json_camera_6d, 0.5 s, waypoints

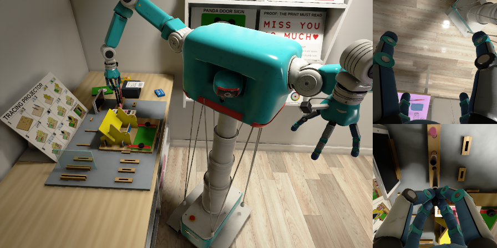R -413 -208 1327, -3 77 63, 67 48 -56, 5, tips 0 -8 122, 9 0 123, 0 10 123, -9 0 123. L 352 40 593, -2 77 63, -78 -41 47, 126, tips 0 73 123, 73 0 123, 0 -73 123, -73 0 123. Base. Camera 862, 2 -77 -63
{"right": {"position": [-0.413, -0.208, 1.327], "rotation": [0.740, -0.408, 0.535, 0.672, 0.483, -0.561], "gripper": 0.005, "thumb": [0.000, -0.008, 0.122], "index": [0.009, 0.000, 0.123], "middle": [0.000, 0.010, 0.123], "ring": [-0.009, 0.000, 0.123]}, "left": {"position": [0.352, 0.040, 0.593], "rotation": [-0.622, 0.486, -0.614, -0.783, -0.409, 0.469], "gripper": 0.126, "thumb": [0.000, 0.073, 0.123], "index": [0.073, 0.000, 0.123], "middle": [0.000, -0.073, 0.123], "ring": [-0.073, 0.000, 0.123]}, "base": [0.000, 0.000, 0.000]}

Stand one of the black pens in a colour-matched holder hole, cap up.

{"right": {"position": [-0.359, -0.199, 1.245], "rotation": [0.746, -0.413, 0.522, 0.665, 0.487, -0.565], "gripper": 0.000, "thumb": [0.000, 0.002, 0.116], "index": [-0.007, 0.000, 0.112], "middle": [0.000, -0.007, 0.113], "ring": [0.007, 0.000, 0.113]}, "left": {"position": [0.352, 0.040, 0.593], "rotation": [-0.621, 0.486, -0.615, -0.783, -0.408, 0.469], "gripper": 0.126, "thumb": [0.000, 0.073, 0.123], "index": [0.073, 0.000, 0.123], "middle": [0.000, -0.073, 0.123], "ring": [-0.073, 0.000, 0.123]}, "base": [0.000, 0.000, 0.000]}
